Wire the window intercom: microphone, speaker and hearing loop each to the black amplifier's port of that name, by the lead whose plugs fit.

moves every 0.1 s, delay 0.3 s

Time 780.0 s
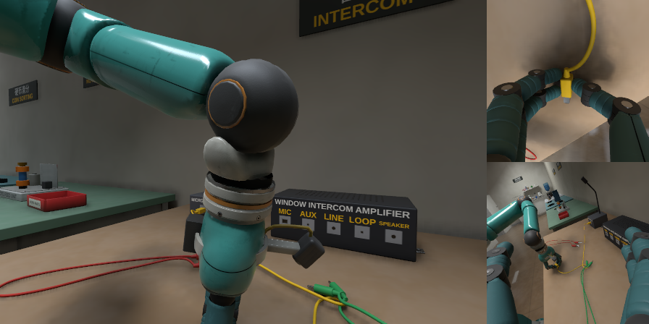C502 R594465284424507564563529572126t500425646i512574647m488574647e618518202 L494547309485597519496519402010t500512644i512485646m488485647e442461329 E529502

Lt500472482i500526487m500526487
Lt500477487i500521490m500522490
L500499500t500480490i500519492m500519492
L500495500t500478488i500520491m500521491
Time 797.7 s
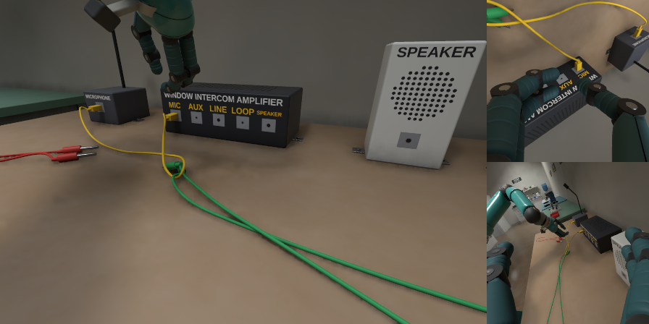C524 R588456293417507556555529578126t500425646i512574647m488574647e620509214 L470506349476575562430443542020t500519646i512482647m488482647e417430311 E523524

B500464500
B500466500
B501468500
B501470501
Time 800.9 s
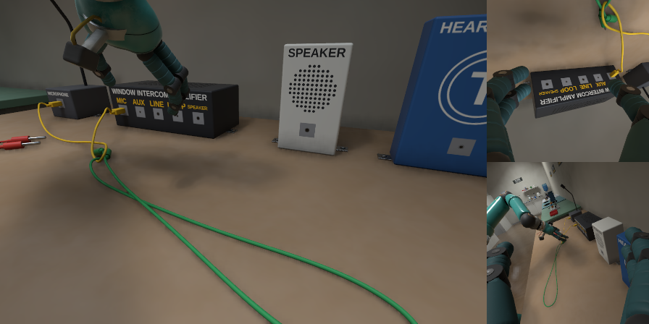C524 R588456293417507556555529578126t500425646i512574647m488574647e620509214 L462512344487576563404473512091t500557646i512449647m488449647e402436307 E523524

L488512494495484484500t500491495i500511491m500511490
L489512495492483486500t500491491i500510496m500510495
L489512496489483488500t500490488i500510499m500509498
L490512496487483491500t500489489i500506499m500506499
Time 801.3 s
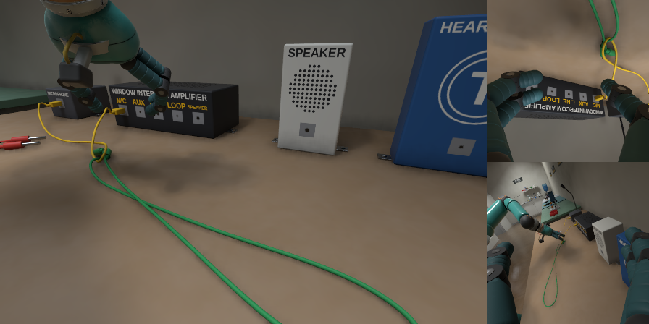C524 R588456293417507556555529578126t500425646i512574647m488574647e620509214 L457517341493581559401499489064t500547645i512467635m488466636e393440301 E523524

L491512496486483493500t500491493i500505500m500505500
L492511497485483494500t500493497i500503500m500504500
L493510497485484495500t500495499e504496502
L494510498485485497500t500495500e508497506
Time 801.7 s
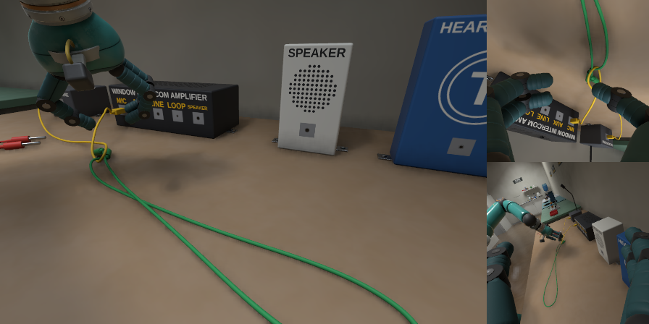C524 R588456293417507556555529578126t500425646i512574647m488574647e620509214 L452523339495589544408513463039t500533633i512478631m488477631e388442297 E523524

L495510498486486499500t500496499i500501499
L495510498489489500500t500492497i500505498m500505498
L495509499492492500500t500499500i500501500m500501500
Lt500494498i500505498m500505498
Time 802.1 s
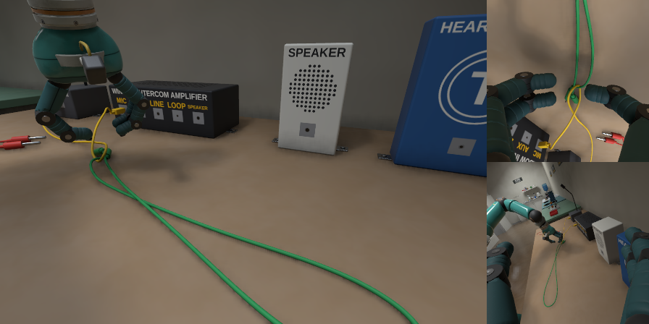C524 R588456293417507556555529578126t500425646i512574647m488574647e620509214 L449528337493597522421508440028t500526629i512480631m488480631e390441299 E523524

L499502499t500500502i500498501m500498501
hold
L500500500
hold
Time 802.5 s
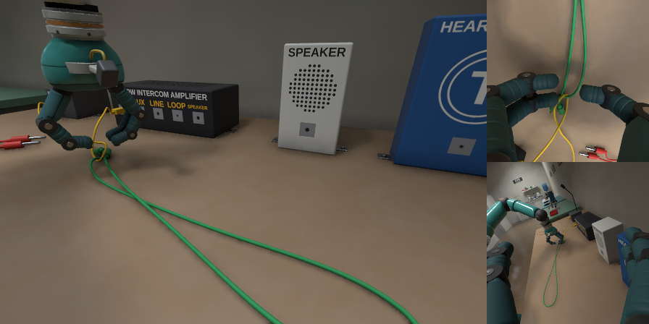C524 R588456293417507556555529578126t500425646i512574647m488574647e620509214 L447531336492599509429500430021t500521628i512483630m488483630e392442301 E523524

hold
L501500500
hold
L501500500
hold
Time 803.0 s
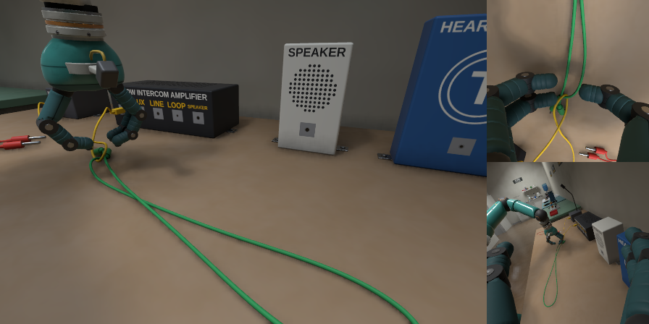C524 R588456293417507556555529578126t500425646i512574647m488574647e620509214 L447531336491599509429500430022t500520630i512481631m488481631e392442301 E523524

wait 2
L500513500495503496500t500498499i500501499m500501499
L500525501492506493500t500493497i500505498m500505498
L500528501493505494500t500497498i500502499m500502499
L501522500496503496500t500494497i500505498m500505498
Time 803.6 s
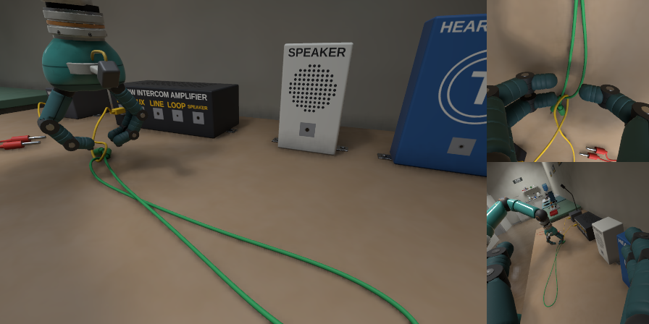C524 R588456293417507556555529578126t500425646i512574647m488574647e620509214 L447532336492599508428500430022t500520630i512481631m488481631e392442301 E523524

L501512500t500503501i500499501m500499501
L500504500t500499500i500502500m500502500
Lt500503503i500498502m500498502
hold
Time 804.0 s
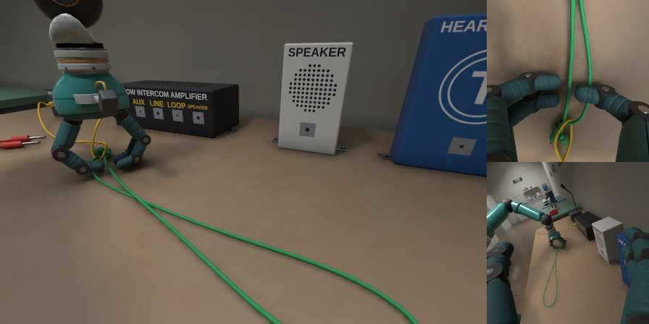C524 R588456293417507556555529578126t500425646i512574647m488574647e620509214 L448542336500600499424500435013t500515627i512485629m488485629e393445303 E523524

Lt500497502i500503501m500503501
Lt500495500i500505500m500505500
L500501500t500495500i500505500m500505500
Lt500496500i500505500m500505500
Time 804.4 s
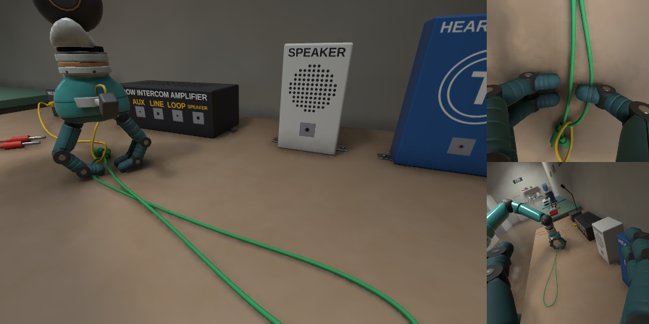C524 R588456293417507556555529578126t500425646i512574647m488574647e620509214 L448543336500600500424500435016t500517629i512484631m488484631e393445303 E523524

Lt500497500i500505500m500505500
Lt500497500i500505500m500505500
Lt500496500i500505500m500505500
Lt500496500i500505500m500505500
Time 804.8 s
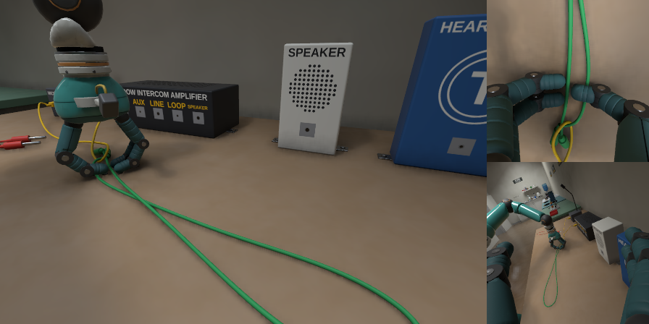C524 R588456293417507556555529578126t500425646i512574647m488574647e620509214 L448543336500600500424500435004t500511629i512490631m488490631e393445304 E523524

Lt500501500i500505500m500505500
L500497500t500501499i500506499m500506499
L501494500t500497498i500503498m500503498
L506494499t500490495i500505496m500505496
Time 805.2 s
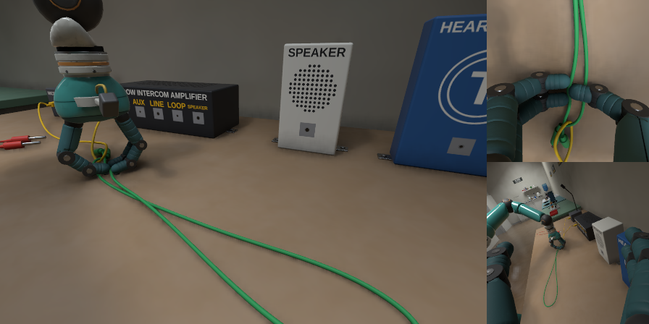C524 R588456293417507556555529578126t500425646i512574647m488574647e620509214 L448542336500600500424500435000t500510630i512494631m488494631e393445304 E523524

L514497499t500486491i500508493m500508493
L523498499t500486491i500509493m500510493
L529498498i500509494e522497515
L532498497
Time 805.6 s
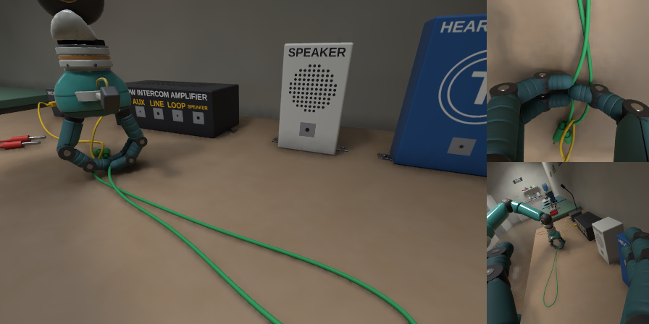C524 R588456293417507556555529578126t500425646i512574647m488574647e620509214 L449541336500600500424500435000t500509629i512497630m488496631e393445303 E523524

L532499497
L532499497
L532499497
L530499498
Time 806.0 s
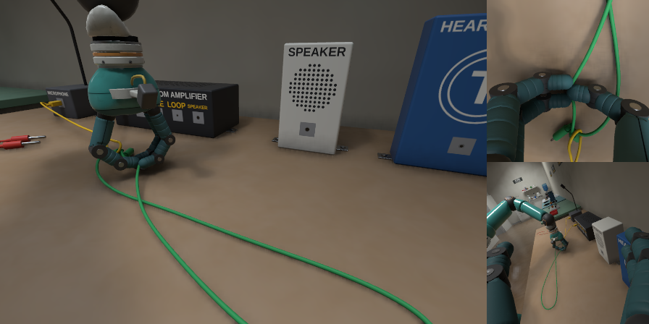C524 R588456293417507556555529578126t500425646i512574647m488574647e620508214 L460540335500600500424500435000t500508629i512497630m488497630e401444309 E523524

L528499498
L523499498
L517499499e517499506
L510499500e511497503
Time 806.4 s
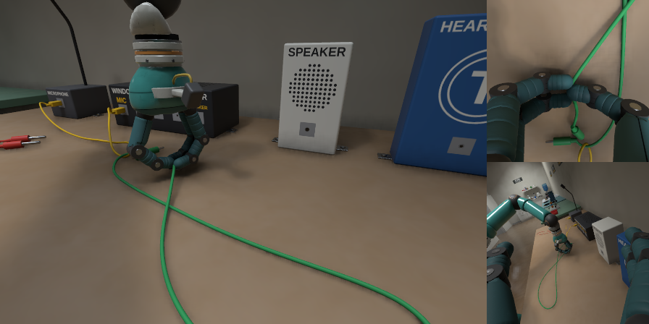C524 R588456293417507556555529578126t500425646i512574647m488574647e620508214 L475539334500600500424500435000t500508629i512497630m488497630e412445315 E523524

hold
hold
hold
hold
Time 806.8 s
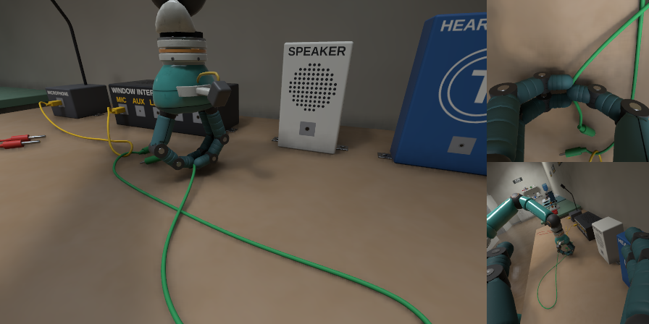C524 R588456293417507556555529578126t500425646i512574647m488574647e620509214 L482539334500600500424500435000t500508629i512497630m488497630e419444318 E523524

hold
L506501494
L514502487
L522502480
L527502476
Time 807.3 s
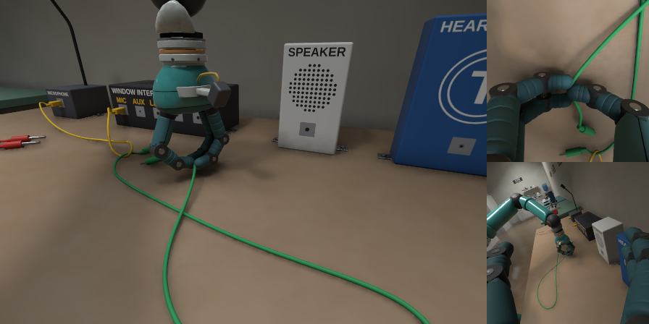C524 R588456293417507556555529578126t500425646i512574647m488574647e620509214 L482539334500600500424500435000t500508629i512497630m488497630e419444318 E523524

L526502477
L520502481
L511502490
hold
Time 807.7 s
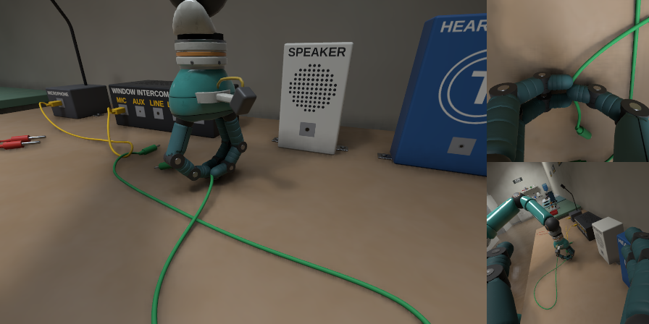C524 R588456293417507556555529578126t500425646i512574647m488574647e620508214 L490540326500600500424500435000t500508629i512497630m488497630e426445320 E523524

L500500500
hold
hold
L500501500t500490493i500507495m500506495
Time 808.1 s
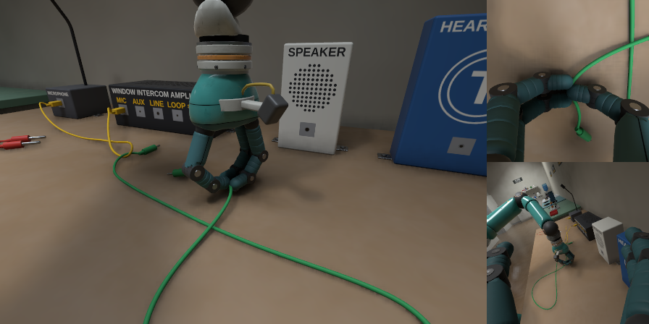C524 R588456293417507556555529578126t500425646i512574647m488574647e620508214 L496541321500600500424500435000t500508629i512497630m488497630e431445321 E523524

L499502501t500499497i500498498m500497498
L497502502t500509500i500488501m500487501
L495501504t500513501i500485501m500484501
L492500506t500514502i500485502m500485502e495497498
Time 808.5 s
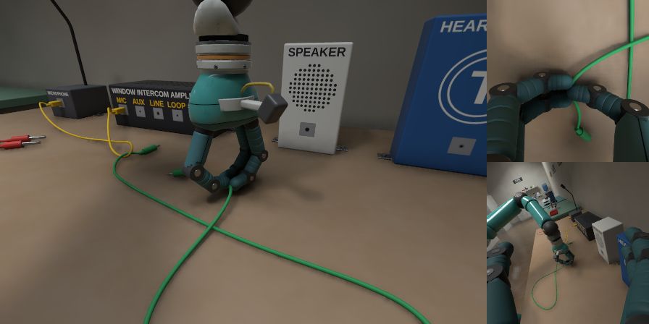C524 R588456293417507556555529578126t500425646i512574647m488574647e620508214 L496541321500600500424500435000t500508629i512497630m488497630e431445321 E523524

L490499507t500507501i500492501m500492501
L489493508t500502500i500497500m500498500
L489486508
L492477506t500499500i500501500
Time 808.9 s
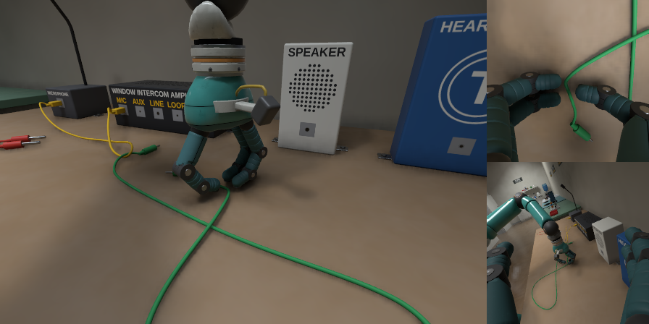C524 R588456293417507556555529578126t500425646i512574647m488574647e620508214 L494541322500600500424500435014t500517629i512485630m488485630e429445321 E523524

L495474503
L498483502
hold
L500500500
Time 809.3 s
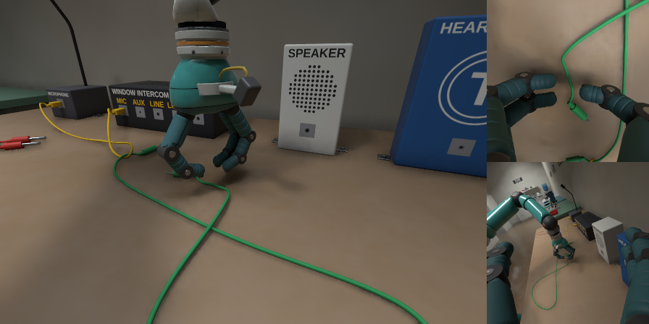C524 R588456293417507556555529578126t500425646i512574647m488574647e620509214 L489536326500600500424500435023t500521629i512480631m488481630e424443318 E523524

hold
hold
hold
L498500501504496498500
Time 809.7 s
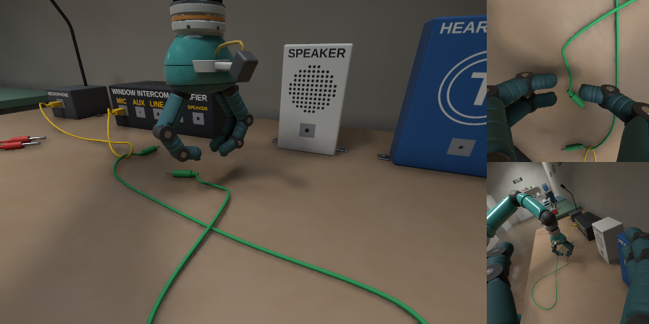C524 R588456293417507556555529578126t500425646i512574647m488574647e620509214 L489531326500600500424500435022t500520629i512481631m488481630e422441317 E523524

L496500501509492496500
L495499502513488494500
L493498503514485492500
L492498504513482492500e485496493
L491498504509479492500
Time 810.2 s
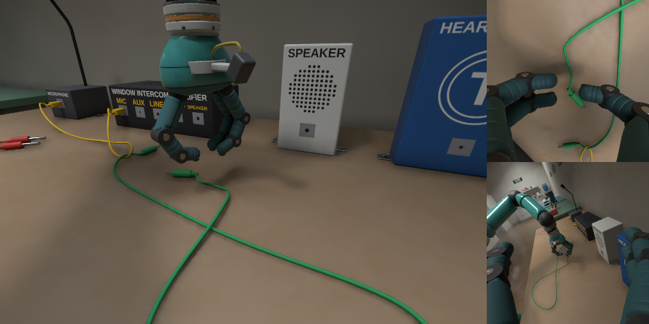C524 R588456293417507556555529578126t500425646i512574647m488574647e620509214 L488531326503600506428506431022t500520629i512481631m488481630e420440316 E523524

L492498505503477494500
L491499507497476497500
L492501507492478501500
L493501507488480505500
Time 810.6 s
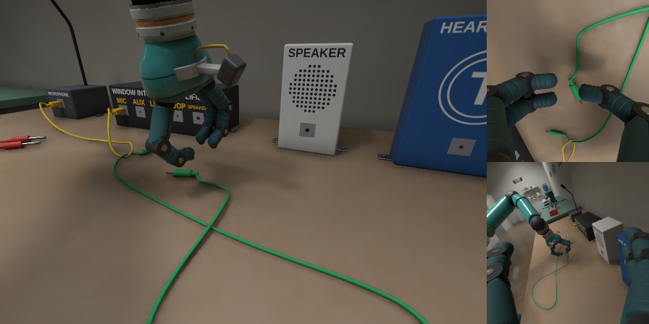C524 R588456293417507556555529578126t500425646i512574647m488574647e620509214 L485530328510596526450527418022t500520629i512481631m488481630e413439314 E523524

L495501505486483508500
L497502504487486509500
L498502503490490508500
L499502502493494506500
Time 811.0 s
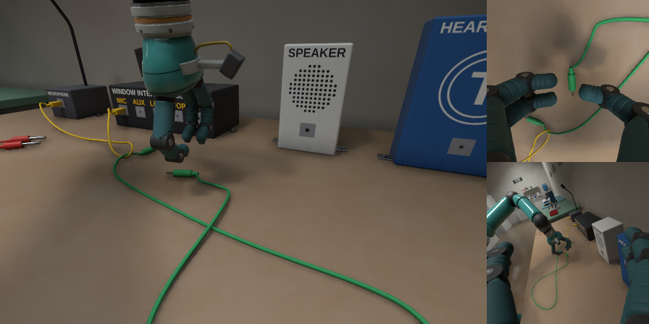C524 R588456293417507556555529578126t500425646i512574647m488574647e620509214 L481530331502598518480518404022t500520629i512481631m488481630e414440314 E523524

L499502501496497503500
hold
hold
hold
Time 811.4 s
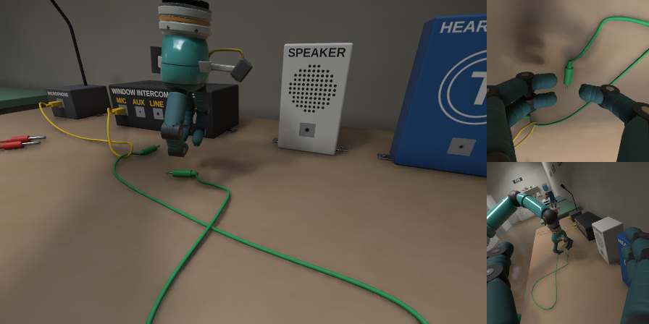C524 R588456293417507556555529578126t500425646i512574647m488574647e620509214 L480531332489599502495501400022t500520629i512481631m488481630e421441317 E523524

L501508500500502500500e506501502
L501517500500504500500
L501520500500506500500
L501518501501505500500
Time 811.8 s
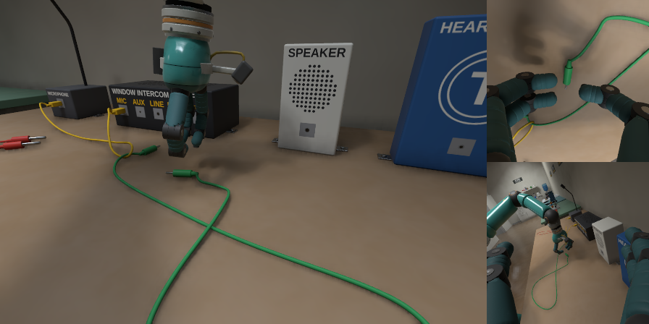C524 R588456293417507556555529578126t500425646i512574647m488574647e620509214 L479532332488599501495500400022t500520629i512481631m488481630e421441317 E523524

L500511500501503500500
L500504500
hold
hold
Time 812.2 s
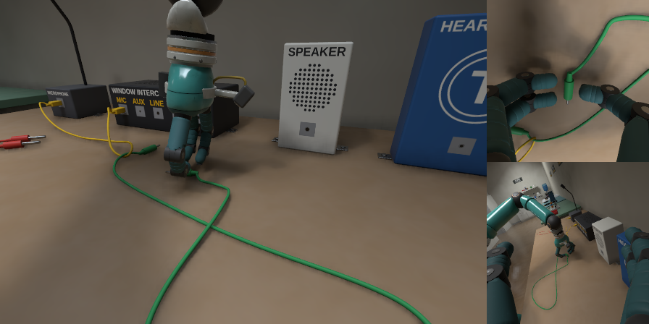C524 R588456293417507556555529578126t500425646i512574647m488574647e620508214 L480539333488599502488500401022t500520629i512481631m488481630e424444319 E523524

L500506500t500496500i500504500m500504500
L500511500499500500500i500505500m500505500
L500509500t500496500i500505500m500505500
Lt500497500i500505500m500505500
Lt500497500i500504501m500505500
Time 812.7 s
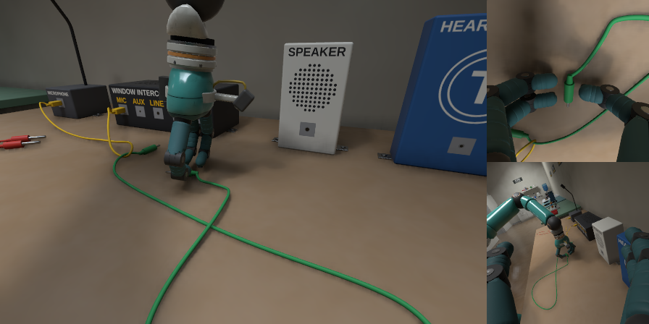C524 R588456293417507556555529578126t500425646i512574647m488574647e620508214 L480541333488599502488501401021t500519629i512482631m488482630e424445319 E523524

Lt500497500i500503501m500504500
Lt500496500i500502501
Lt500497498i500502500m500503499
Lt500489492i500508495m500510494
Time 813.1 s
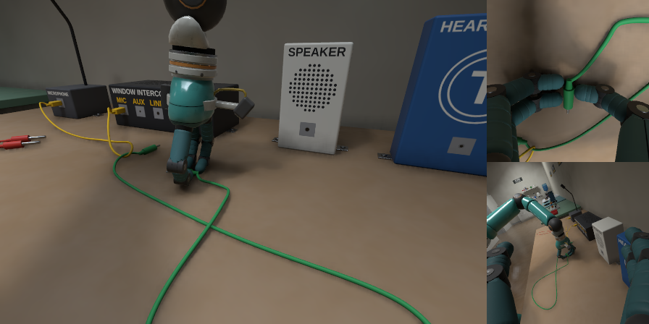C524 R588456293417507556555529578126t500425646i512574647m488574647e620509214 L480542333488599501488500401010t500515629i512488629m488488630e424446320 E523524

L499501499t500483487i500514492m500516490
L499496499t500484489m500515491
L500490500t500486491i500511495m500513493
L500484501t500487492m500512494
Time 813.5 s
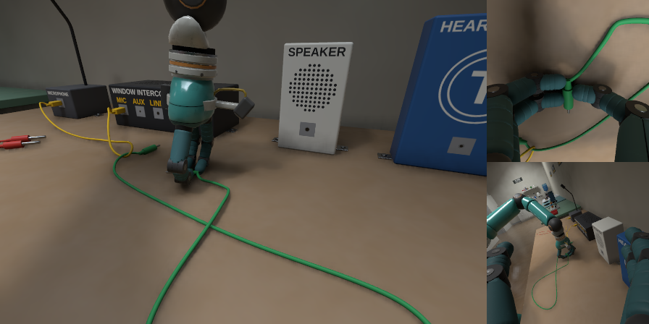C524 R588456293417507556555529578126t500425646i512574647m488574647e620509214 L480542333488599501487500401005t500512628i512490629m488490630e424446320 E523524

L500483500t500489493i500508496m500511495
L501488500t500492496i500506498m500508497
Lt500494497i500504498m500506497
Lt500495498i500504499m500506498
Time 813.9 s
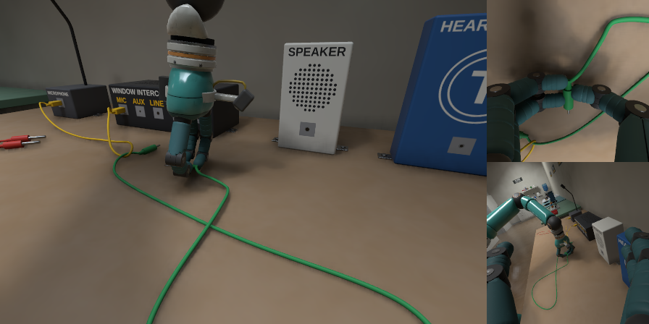C524 R588456293417507556555529578126t500425646i512574647m488574647e620508214 L480539332488599501488500401004t500512628i512492629m488490630e423444319 E523524

Lt500495498i500503499m500505498
L501499500t500494497i500504498m500506497
L507493498501502497500t500489493i500509495m500510494e498494498
L514486497502506493500t500483488i500513492m500515491e494491496
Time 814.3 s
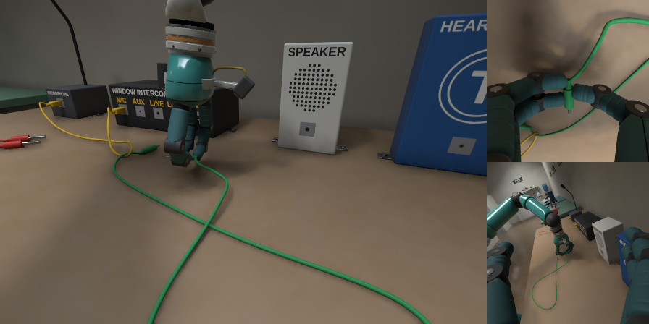C524 R588456293417507556555529578126t500425646i512574647m488574647e620508214 L480536332488599501488500401004t500512629i512491630m488490631e423443318 E523524

L518485495503510488500t500483488i500514492e488492495
L519489494504513484500m500515491
L520491494505514482500t500483488
L521492494506514482500t500481486i500515491m500517489
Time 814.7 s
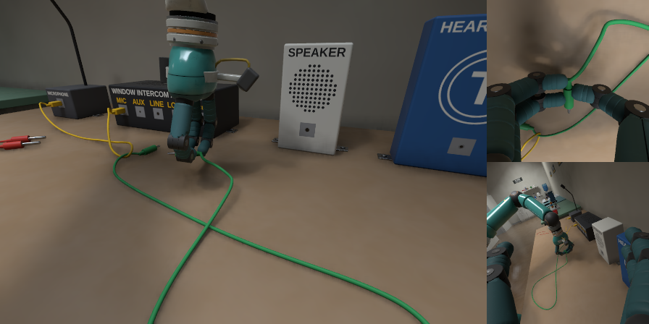C524 R588456293417507556555529578126t500425646i512574647m488574647e620509214 L483533332493600503483502401003t500512629i512492630m488491631e422441318 E523524

L523494494507515483500
L525495493508515484500t500483488i500513493m500516491
L525496493508515485500i500513492
L527497493509516485500
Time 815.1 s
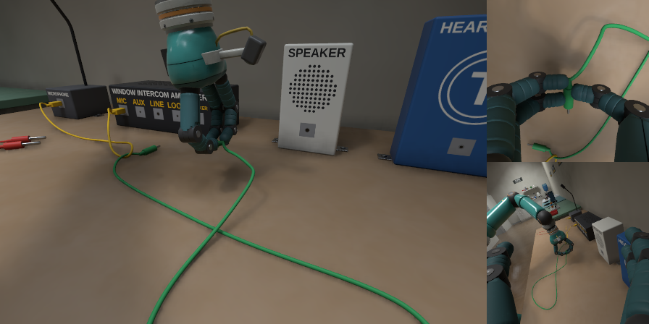C524 R588456293417507556555529578126t500425646i512574647m488574647e620509214 L493529329519598509466515407003t500512629i512493630m488491631e414441315 E523524

L529498492510516486500
L531498492511516487500e508507505
L534499491512517490500
L537500491512518493500
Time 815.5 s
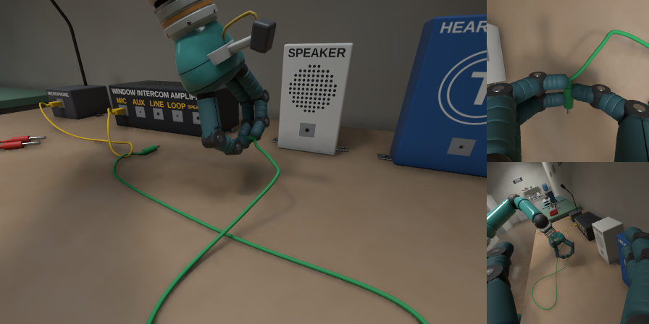C524 R588456293417507556555529578126t500425646i512574647m488574647e620509214 L504527326543589514451536420003t500512630i512493630m488491631e411444314 E523524

L539501491512519495500
L541500492512520497500
L542501492512520499500e539501510
L543502492513520500500e542499508
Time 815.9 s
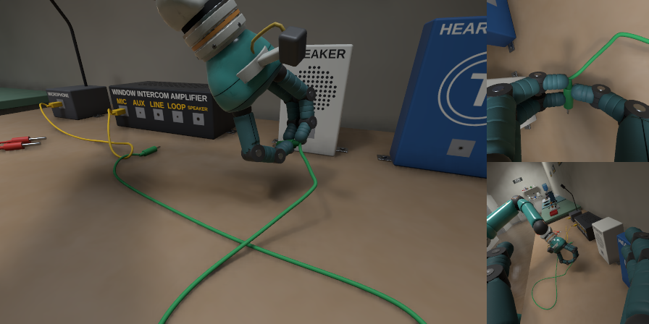C524 R588457293417507556555529578126t500425646i512574647m488574647e620509214 L519526322559579514440556442003t500512630i512493630m488491631e417448318 E523524

L543503493513519500500e544497505
L544502493512520500500e547491501
L543505493511520502500e553485496
L543505495509520502500e554481491
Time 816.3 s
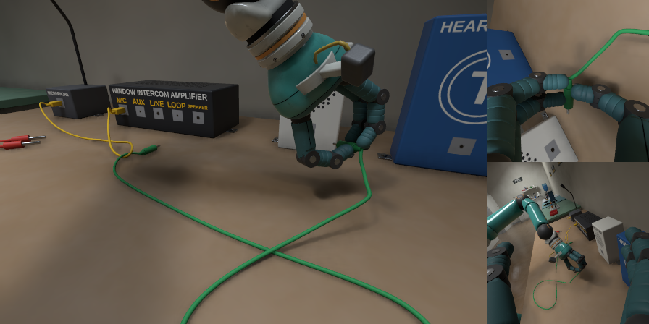C524 R588456293417507556555529578126t500425646i512574647m488574647e620509214 L538527319565576510428565474003t500512630i512493630m488491631e434449322 E523524

L537504498507518503500t500481486i500514491m500517489e546488490
L532504500506516503500e531506495
L530503501505515503500t500482487i500514492m500516490e519526501
L532506504504516504500e518542503
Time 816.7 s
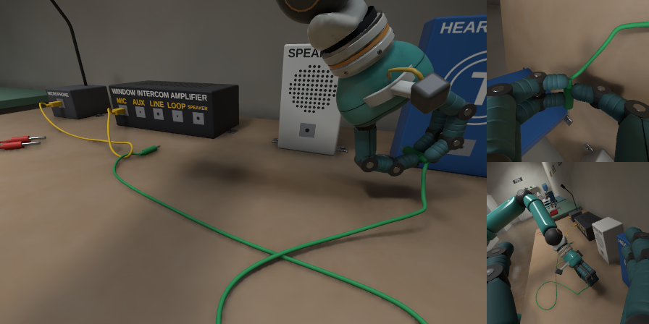C524 R588456293417507556555529578126t500425646i512574647m488574647e620509214 L557529316565576502424565507003t500512630i512493630m488491631e456444320 E523524

L533507508503516504500e524543499
L527508509501512503500e523532495
L518504510
L508503507
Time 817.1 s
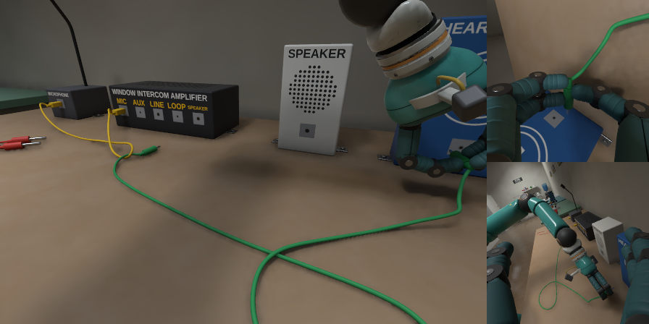C524 R588456293417507556555529578126t500425646i512574647m488574647e620509214 L569530316561579495425560527003t500512630i512493630m488491631e468453320 E523524

hold
hold
hold
L502500506
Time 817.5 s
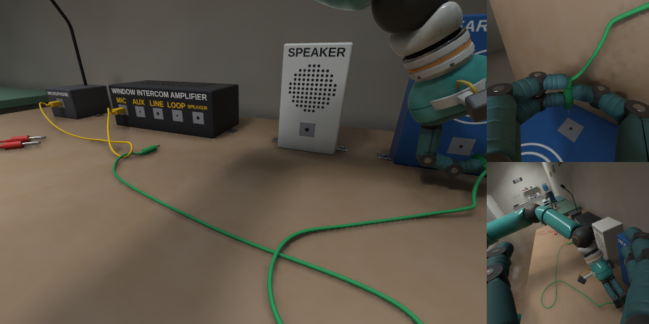C524 R588456293417507556555529578126t500425646i512574647m488574647e620509214 L579533320557581488427557538003t500512630i512493630m488491631e475463318 E523524

L504500512
L504501514
L504500513
L503500511
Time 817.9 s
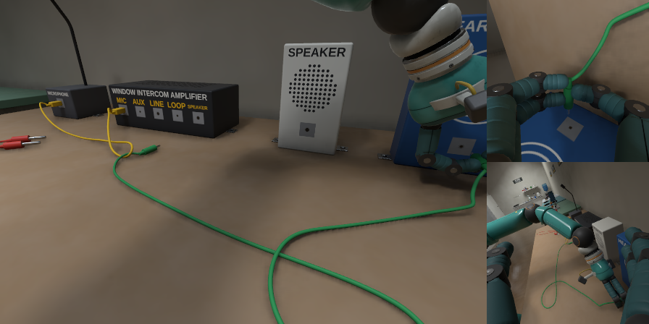C524 R588456293417507556555529578126t500425646i512574647m488574647e620509214 L579533321557581488427557538003t500512630i512493630m488491631e475463318 E523524

L502500508
L503500506
L503500506t500481486i500515490m500517489
Lt500479484i500516489m500519488
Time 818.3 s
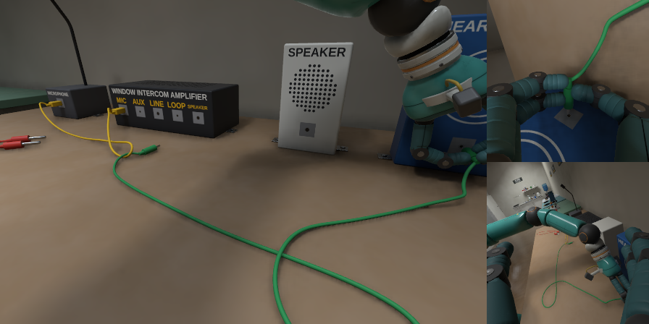C524 R588456293417507556555529578126t500425646i512574647m488574647e620509214 L581533327557581488427557538003t500512630i512493630m488491631e477466317 E523524

Lt500477481i500518487m500521486
L501500504501500499500t500476480i500519486
hold
hold
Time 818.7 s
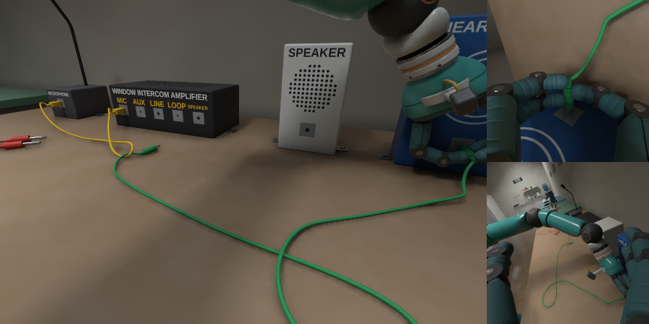C524 R588456293417507556555529578126t500425646i512574647m488574647e620509214 L582533328557581488427557538003t500512630i512493631m488491631e478468317 E523524

L502500507500500500500
L503500509
L503499511
L504499513
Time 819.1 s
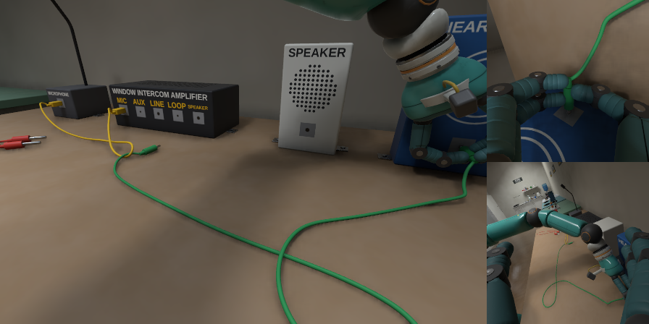C524 R588456293417507556555529578126t500425646i512574647m488574647e620509214 L582533328557581488427557538003t500511630i512493631m488491631e478468317 E523524

L504499514
L505499515
hold
L505499514
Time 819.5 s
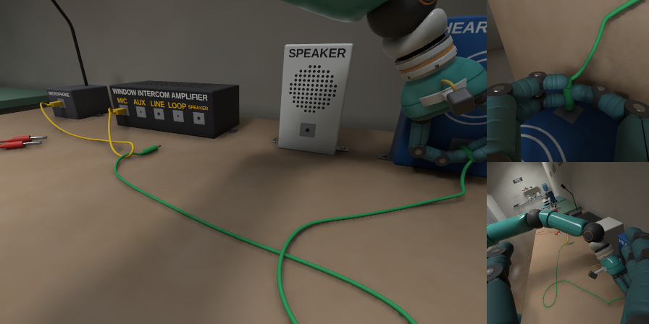C524 R588456293417507556555529578126t500425646i512574647m488574647e620509214 L582533329557581487427557538003t500511630i512493630m488491631e480469316 E523524

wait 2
L505499515
L506499516
hold
L506499517
hold
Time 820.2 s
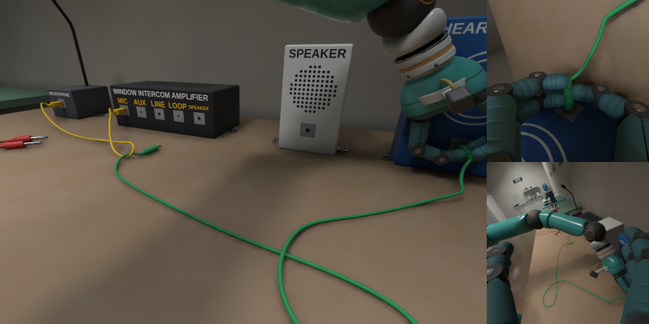C524 R588456293417507556555529578126t500425646i512574647m488574647e620509214 L582533330556581486427557538003t500511630i512493630m488491631e480469316 E523524

hold
hold
L506499518
hold
L507499519
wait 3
